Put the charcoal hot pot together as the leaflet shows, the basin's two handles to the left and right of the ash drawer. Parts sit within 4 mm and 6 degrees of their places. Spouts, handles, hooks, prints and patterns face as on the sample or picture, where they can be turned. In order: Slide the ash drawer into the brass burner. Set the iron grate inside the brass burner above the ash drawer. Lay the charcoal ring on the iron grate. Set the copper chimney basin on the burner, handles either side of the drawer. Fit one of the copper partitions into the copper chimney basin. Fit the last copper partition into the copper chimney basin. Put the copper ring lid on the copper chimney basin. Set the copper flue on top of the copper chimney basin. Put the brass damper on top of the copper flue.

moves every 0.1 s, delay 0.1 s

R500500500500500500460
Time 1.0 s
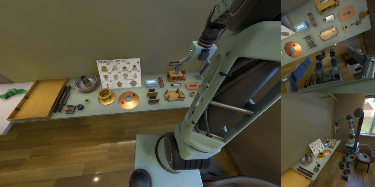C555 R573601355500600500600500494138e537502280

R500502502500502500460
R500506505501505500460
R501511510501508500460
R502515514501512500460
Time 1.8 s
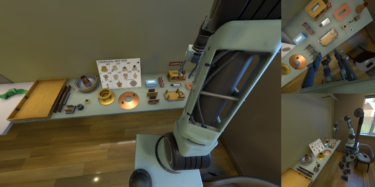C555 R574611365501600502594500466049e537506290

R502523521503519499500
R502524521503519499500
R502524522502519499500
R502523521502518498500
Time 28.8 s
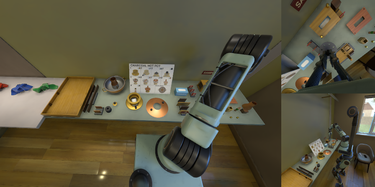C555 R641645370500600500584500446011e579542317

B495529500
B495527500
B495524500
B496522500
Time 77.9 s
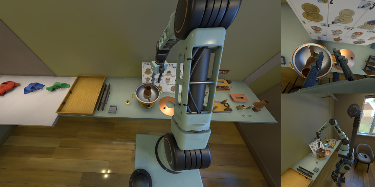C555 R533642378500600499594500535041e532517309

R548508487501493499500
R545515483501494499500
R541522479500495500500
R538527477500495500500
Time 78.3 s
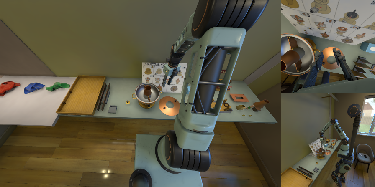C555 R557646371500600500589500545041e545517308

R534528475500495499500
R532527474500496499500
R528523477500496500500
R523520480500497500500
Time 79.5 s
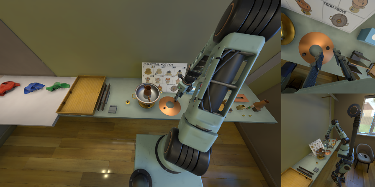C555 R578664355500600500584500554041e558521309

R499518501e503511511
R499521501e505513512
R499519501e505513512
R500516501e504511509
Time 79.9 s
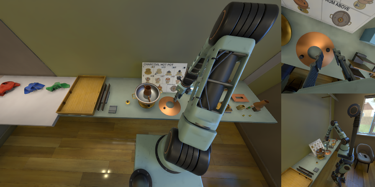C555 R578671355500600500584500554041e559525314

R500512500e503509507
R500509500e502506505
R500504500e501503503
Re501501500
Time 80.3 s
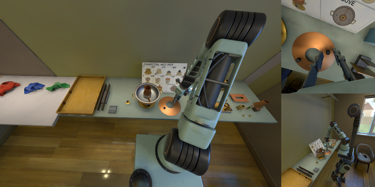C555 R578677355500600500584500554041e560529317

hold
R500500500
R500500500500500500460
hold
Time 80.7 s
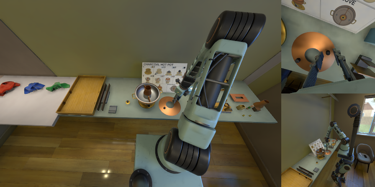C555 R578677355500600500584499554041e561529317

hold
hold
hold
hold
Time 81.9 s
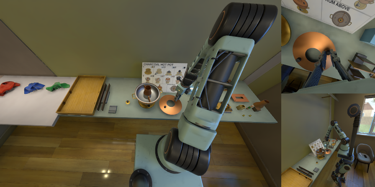C555 R578669355501600501584499554016e559525313

R510453497
R511453497
R507455498
R496460500500502500500
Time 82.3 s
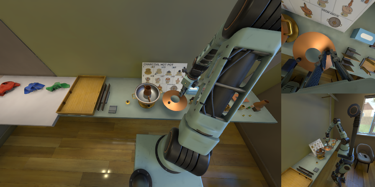C555 R581649354500600500584500554016e556515302

R482466503500503500500
R469469505499505501500
R462470506499506501500
R458473507500507501500
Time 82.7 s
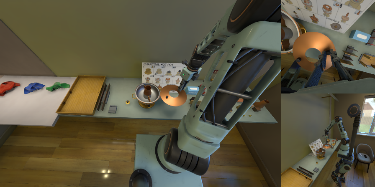C555 R572634356500600500587500548016e549508293

R455478507500508501500
R453485507499508501500
R451491508499508501500
R452496508500508501500
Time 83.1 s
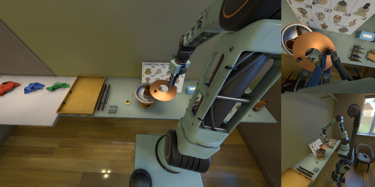C555 R552626359501600500593499538016e541505288

R454498507500507501500
R460499506500506501500
R469500505500505501500
R480501503500503502500
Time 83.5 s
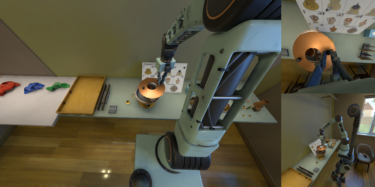C555 R534625362501600500596499528016e535505289

R488501502500502502500
R494500501500501501500
hold
hold
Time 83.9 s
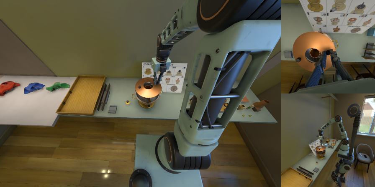C555 R529626363501600500597499525016e533506290

hold
R501504500500500503500
R501510500500500504500
R501516500
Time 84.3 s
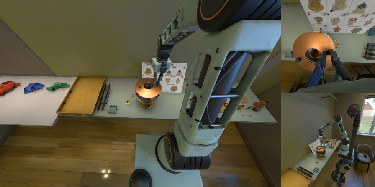C555 R529627363499600500597501525016e534506290

R499520500
R499523500
R500523500
R501521500
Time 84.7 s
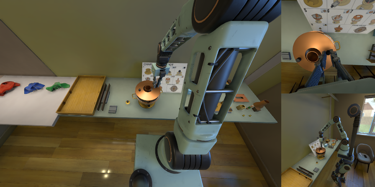C555 R529637363498600500597502525016e534508295

R500519500
R500513499
R500509499
hold
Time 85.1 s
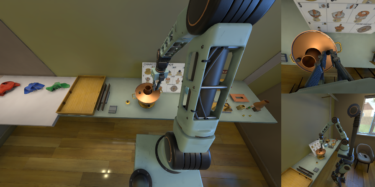C555 R529645363497600500597503525016e534511301

hold
R500502500499500500515
hold
hold
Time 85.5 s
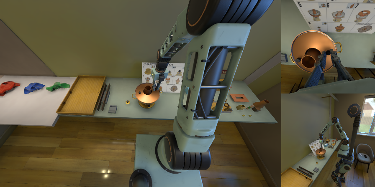C555 R529645363497600500597503525021e534512301

hold
R500499500
R500493500
R500484500
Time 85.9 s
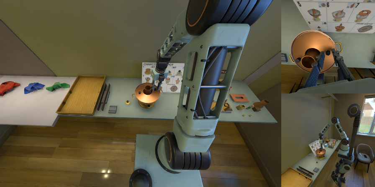C555 R529644363497600500597503525032e534511301

R501475499
R501470500
R500471500
R499477499
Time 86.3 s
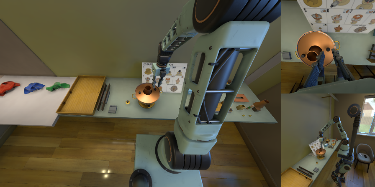C555 R529632363497600500597503525032e534507294

R499486493
R500494485
R500499477
R499502472
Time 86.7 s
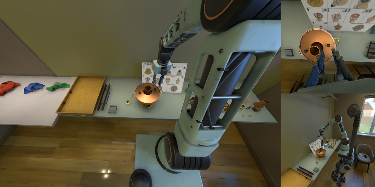C555 R529628357497600500597503525032e534504287

R499509473
R499516480
R499517489
R500513496
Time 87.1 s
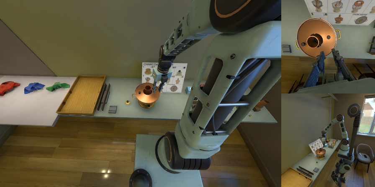C555 R528633348497600500597503525032e534503283

R500507499
hold
hold
hold
B501498500
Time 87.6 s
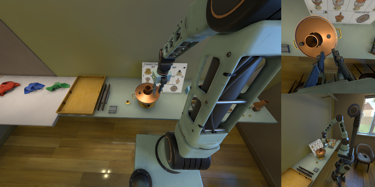C555 R528635348497600500597503525032e534504285

B502495500
B503490500
B505486501
B506483501
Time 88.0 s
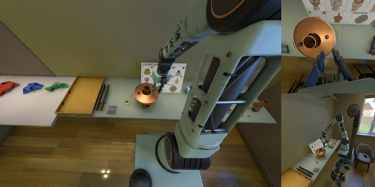C555 R528635348497600500597503525032e534504285

B507480500
B508476500
B510473501
B511470501
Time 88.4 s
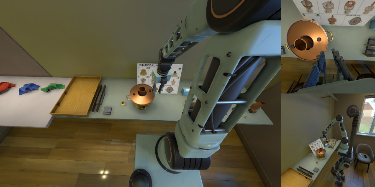C555 R529635348497600500597503525032e533504285

B512468501
B512467501
B513465501
B513464501
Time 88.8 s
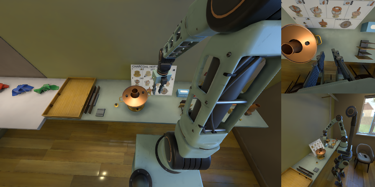C555 R528635348497600500597503525032e532504284

B513462501
B513462501
B514462502
B514462502
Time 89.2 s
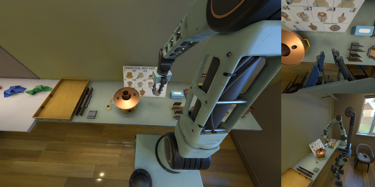C555 R528635348497600500597503525032e534504285

B513463501
R500500500 B512465501
B512466501
B512468501
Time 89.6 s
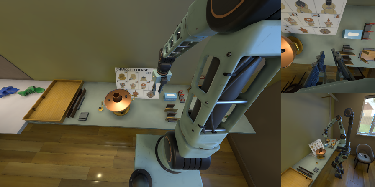C555 R528635348497600500597503525032e534504285

B511470501
B509474501
B508477500
B507480500
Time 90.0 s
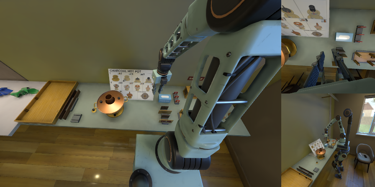C555 R528635348497600500597503525032e533504285

B507482501
B505486501
B503490500
B502494500
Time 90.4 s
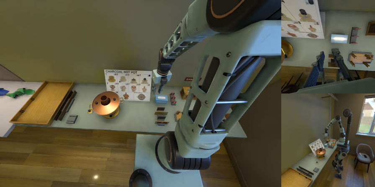C555 R528636348497600500597503525032e533504285

hold
hold
hold
hold
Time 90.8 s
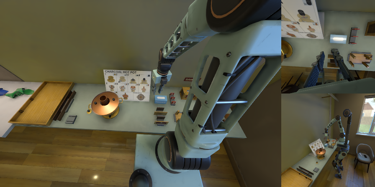C555 R528635348497600500597503525032e534504285

R501500500500500500533
R508501499
R517502497500499500500
R527503496
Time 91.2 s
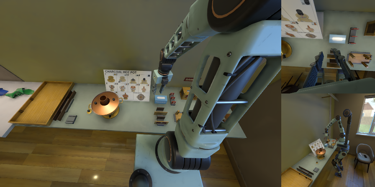C555 R531636347497600500597503525046e535504285

R535503494500499500500
R543504493500498500500
R548505492500498499500
R551506492500498499500
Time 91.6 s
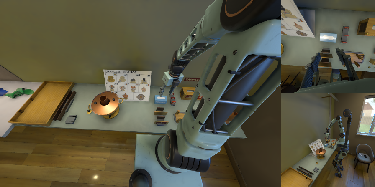C555 R547637345497600500596503527065e539504285

R552505492500498499500
R552505492500498499500
R551505492500498499500
R550505493500498499500
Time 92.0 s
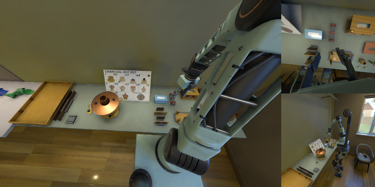C555 R570640341497600500595503531065e546505286

R551505493500498499500
R551506492500498499500
R550506492500498499500
R551505492500498499500
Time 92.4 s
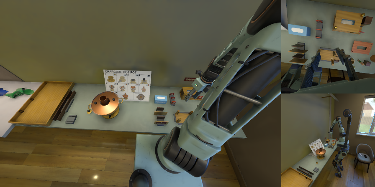C555 R592642338498600500594502534065e556508289

R551505492500498499500
R551505492500498499500
R551505492500498499500
R551505492500498499500
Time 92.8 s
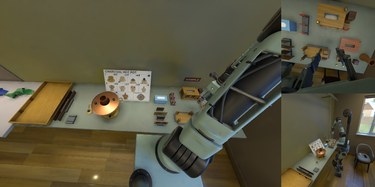C555 R615644334498600499593502537065e567513291

R551505492500498499500
R552506492500498498500
R552506492501498498500
R550505493501498499500
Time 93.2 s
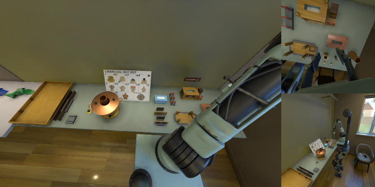C555 R638647331499600499592502540065e580521293

R550505492500498499500
R551505492500498499500
R551505492500498499500
R550505492500498499500
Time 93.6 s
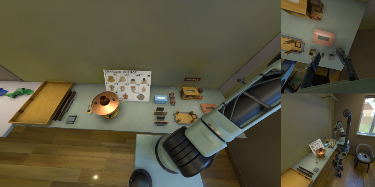C555 R660649327499600500590501543065e593531292

R546505493
R539506494501499499500
R531507496
R519509498500499499500
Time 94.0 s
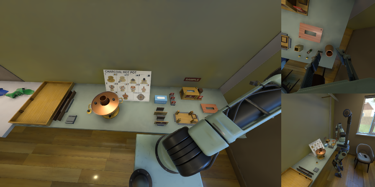C555 R679652324499600500589501545065e605546291

R508510500
R502506500
hold
R500500500
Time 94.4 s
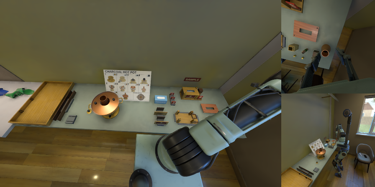C555 R682655324499600500589501545065e608552291

hold
R499501499
R497504495
R495509490
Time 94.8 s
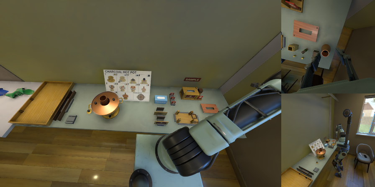C555 R682655323500600500589501545065e608551291

R495516488501500499500
R495521489
R497522493
R499521498
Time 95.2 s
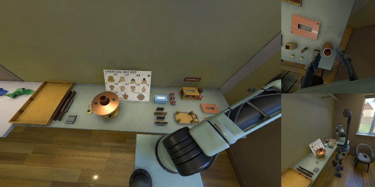C555 R680662318500600501589499545065e608550289

R500516500
R500511500
R500506500
hold
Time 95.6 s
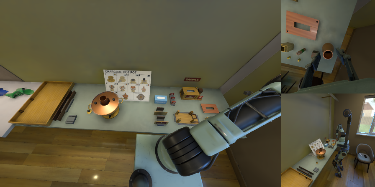C555 R680669318500600500589500545065e610553289

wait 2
R500500500500500500460
R500500500500500500460
R500500500500500500460
R500500500500500500460
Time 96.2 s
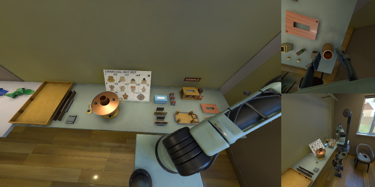C555 R680669318500600500589500545058e610554289

R500500500500500500460
R500500500500500500490
R500500500500500500490
R500500500500500500490
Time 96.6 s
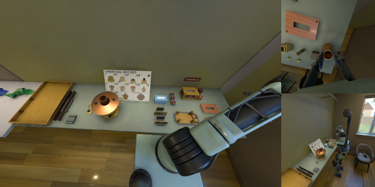C555 R680669318500600500589500545036e610554289

R500495500
R500487500
R500476500
R499465500
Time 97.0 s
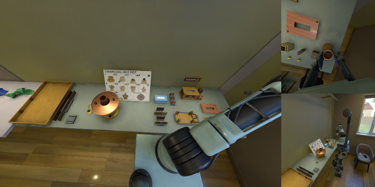C555 R680667318500600501589499545036e609552289

R498457500
R495451501
R486456502499501501500
R473466504499502501500
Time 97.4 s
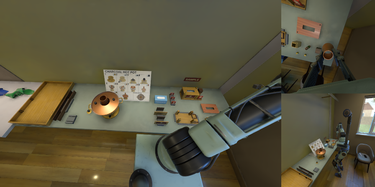C555 R679649318501600501589499545036e604542287

R460479506500502500500
R452488507500503500500
R447493508500503501500e465470503
R447495508500503501500
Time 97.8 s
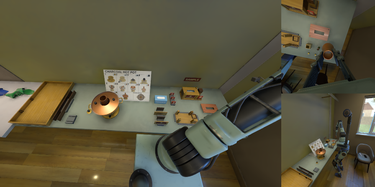C555 R663638321501600501591499542036e592527286

R447495508500503501500
R447494507499503501500
R447494507499504501500
R447494507500504501500
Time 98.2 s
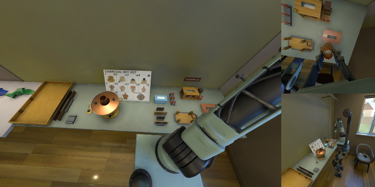C555 R639636324501600500593499538036e577516286

R446494507500503501500
R447494506500503501500
R446495506500503501500
R446494506500503501500
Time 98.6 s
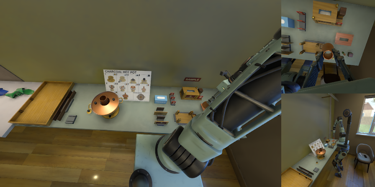C555 R615634327501600500595499533036e562508283

R447494506500503501500
R447494506500503501500
R447495505499503501500
R447495505499503501500
